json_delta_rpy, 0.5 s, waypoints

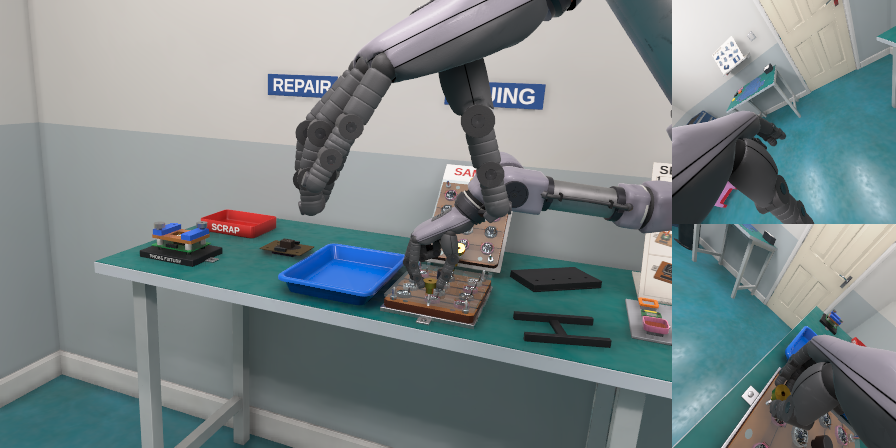R 487 -347 71, 0 0 -100, 99 -17 0, 18, tips 15 29 124, 22 61 126, 5 62 125, -12 42 56, -28 40 51. L 579 259 348, 0 0 -100, -100 0 0, 96, tips 15 12 123, 26 -105 124, 5 -106 125, -16 -106 122, -40 -102 103. Base. Camera 604 624 421, 6 -97 -25, -100 -7 4

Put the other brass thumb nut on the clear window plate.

{"right": {"position": {"x": -0.5, "y": -0.3, "z": -10.3}, "grip": 0.03, "thumb": {"thumb_x": 2.0, "thumb_y": 17.6, "thumb_z": -5.4}, "index": {"index_x": -1.0, "index_y": -11.1, "index_z": -3.5}, "middle": {"middle_x": 0.0, "middle_y": -8.5, "middle_z": -3.6}, "ring": {"ring_x": 0.1, "ring_y": 0.0, "ring_z": -0.1}, "little": {"little_x": 0.3, "little_y": -0.3, "little_z": 0.4}}, "left": {"position": {"x": -0.1, "y": -0.1, "z": -0.1}}}
